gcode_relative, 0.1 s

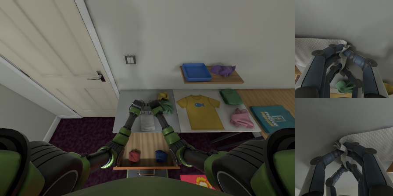R 549 -26 823, -5 12 -99, -100 -1 5, 0, tips 0 -7 140, 12 7 143, -12 8 144. L 548 44 824, -4 -12 -99, 100 1 -4, 0, tips 0 6 140, 12 -7 144, -12 -6 144. Base. Head 0 55. Camera 106 0 1693, 57 0 -82, 0 -100 0

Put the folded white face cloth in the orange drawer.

T1 G91 G1 X-0.2 Y0.2 Z-0.7
T2 G91 G1 X-0.5 Y-0.8 Z-2.0 A-0.1 B0.6 C0.4 S0.0
